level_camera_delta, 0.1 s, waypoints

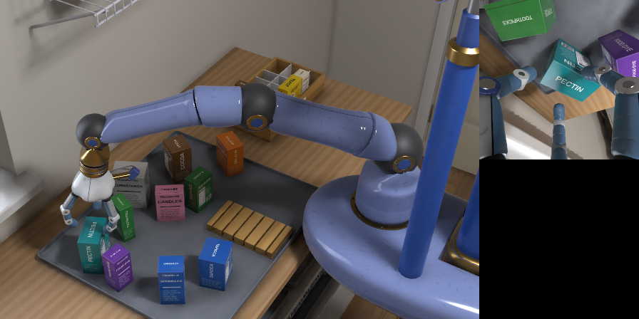R -314 1146 1138, -14 99 2, -9 0 -100, 67, tips 0 -41 146, 36 21 146, -36 21 146. Base. Camera 1273, 1 65 76, 100 -1 0

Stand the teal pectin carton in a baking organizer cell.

R499516500499500500499t500500500i500500500m500500500 B500501500
